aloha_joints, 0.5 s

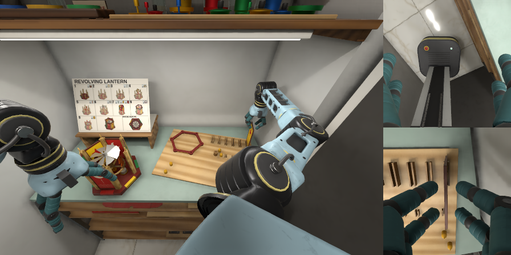R joints 114 120 -100 61 -109 90 -77, 101 -783 976, -1 -9 -100, -95 -31 4, 19, tips 19 -18 131, 19 18 131, -19 18 131, -19 -18 131. L joints 99 2 -82 84 -81 99 -6, 403 -80 1114, 0 0 -100, 0 -100 0, 112, tips 19 66 131, 19 -66 131, -19 -66 131, -19 66 131. Torso joints 748. Base. Head -60 39. Camera 95 -78 1459, 39 -67 -63, -86 -50 0
[1.736, 0.033, -1.437, 1.470, -1.418, 1.724, -0.111, 1.00, 0.019, 0.066, 0.131, 0.019, -0.066, 0.131, -0.019, -0.066, 0.131, -0.019, 0.066, 0.131, 1.990, 2.097, -1.744, 1.058, -1.899, 1.563, -1.343, 0.17, 0.019, -0.018, 0.131, 0.019, 0.018, 0.131, -0.019, 0.018, 0.131, -0.019, -0.018, 0.131, 0.748, 0.000, 0.000, 0.000, -1.044, 0.684]

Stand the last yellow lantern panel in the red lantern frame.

[1.736, 0.033, -1.437, 1.470, -1.418, 1.724, -0.111, 1.00, 0.019, 0.066, 0.131, 0.019, -0.066, 0.131, -0.019, -0.066, 0.131, -0.019, 0.066, 0.131, 2.002, 2.102, -1.796, 1.053, -1.884, 1.522, -1.339, 0.17, 0.019, -0.018, 0.131, 0.019, 0.018, 0.130, -0.019, 0.018, 0.131, -0.019, -0.018, 0.131, 0.748, 0.000, 0.000, 0.000, -1.041, 0.685]
